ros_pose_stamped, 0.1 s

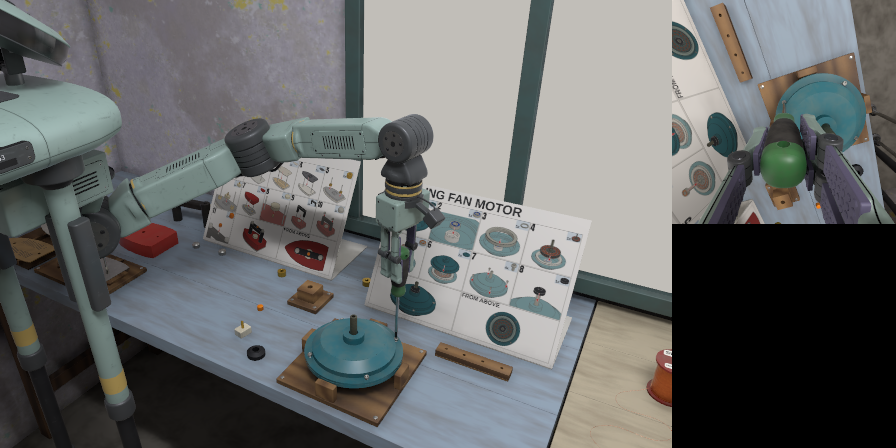R 435 -584 1007, 0 0 -100, -95 32 0, 31. Base. Camera -385 -944 1569, 76 46 -47, 51 -86 -2
pose: {position: {x: 0.4349, y: -0.5838, z: 1.0070}, orientation: {x: -0.585, y: 0.811, z: 0.001, w: 0.000}}
gripper: {position: 0.0308}
base: {forward: 0.0000, left: 0.0000, turn_left: 0.000}

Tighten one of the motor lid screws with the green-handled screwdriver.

pose: {position: {x: 0.4356, y: -0.5831, z: 1.0070}, orientation: {x: -0.783, y: 0.622, z: 0.001, w: 0.000}}
gripper: {position: 0.0219}
base: {forward: 0.0000, left: 0.0001, turn_left: 0.000}
